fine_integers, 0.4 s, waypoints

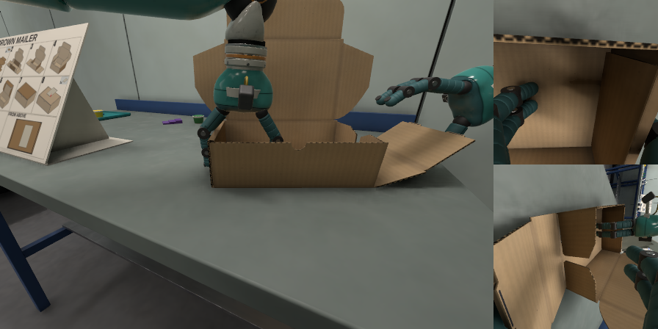R 543 -231 73, -5 86 -51, -2 51 86, 117, tips 0 -69 145, 12 64 147, -12 65 147. L 531 40 23, 5 7 -100, -7 100 7, 88, tips 0 54 146, 12 -50 146, -12 -52 147. Base. Head 4 22. Camera 195 6 152, 92 6 -38, 6 -100 0
54267,-23092,7301,635,-27016,-15342,11694,0,-6946,14485,1151,6447,14659,-1151,6468,14670,53099,3964,2323,-1004,30827,1130,8783,0,5373,14588,1151,-4990,14600,-1151,-5249,14683,0,0,0,619,3871

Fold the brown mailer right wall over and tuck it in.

54159,-19629,10863,496,-25804,-17275,12610,0,-7502,14374,1152,6776,14657,-1151,6797,14668,53077,4140,1490,-1000,30798,1500,9179,0,5361,14580,1152,-5684,14739,-1151,-5311,14681,-11,-6,-1,604,3845
